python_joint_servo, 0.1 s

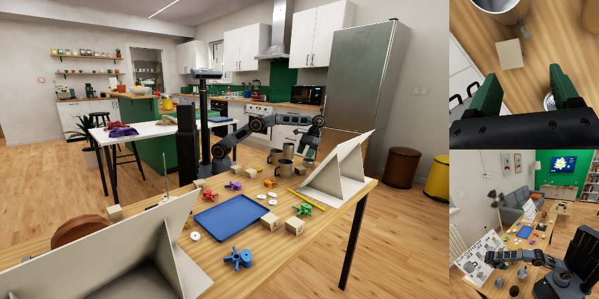R joints 26 45 46 -15 106 -43, 516 -273 892, -36 -10 -93, -26 97 0, 66. Torso joints 269. Base. Camera 16 -1356 1286, 5 95 -32, 100 -5 0
arm.servo_j([0.453, 0.777, 0.795, -0.258, 1.852, -0.750])
arm.gripper.move(0.066)
torso.move(0.269)
base.move(0.000, 0.000, 0.000)

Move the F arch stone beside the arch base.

arm.servo_j([0.474, 0.879, 0.670, -0.296, 1.888, -0.793])
